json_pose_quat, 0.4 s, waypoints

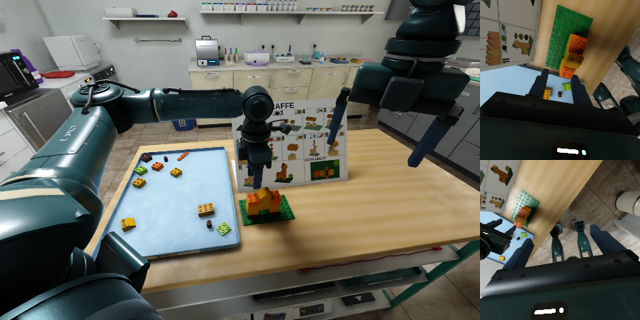R 444 6 315, 0 0 -100, 0 -100 0, 110. L 449 222 137, 1 -1 -100, -71 -71 0, 43. Base. Camera 103 46 483, 68 43 -59, 54 -84 0
{"right": {"position": [0.444, 0.006, 0.315], "rotation": [0.000, -1.000, 0.000, 0.000], "gripper": 0.110}, "left": {"position": [0.449, 0.222, 0.137], "rotation": [0.004, 0.924, -0.381, 0.007], "gripper": 0.043}, "base": [0.000, 0.000, 0.000]}

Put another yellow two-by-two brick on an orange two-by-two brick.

{"left": {"position": [0.443, 0.380, 0.122], "rotation": [0.010, 0.977, -0.208, 0.056]}}
